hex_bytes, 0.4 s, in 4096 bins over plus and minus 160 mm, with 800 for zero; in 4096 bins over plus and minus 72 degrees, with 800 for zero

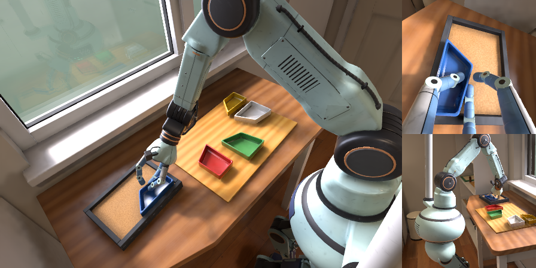R -214 637 424, -49 72 -48, -58 14 80, 19, tips 0 -18 147, 15 9 146, -14 9 146. Base. Camera 1505, -6 71 70, 100 8 0

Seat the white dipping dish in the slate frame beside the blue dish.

8E07F37077E88147E3D91800800800800800800800800800800800800
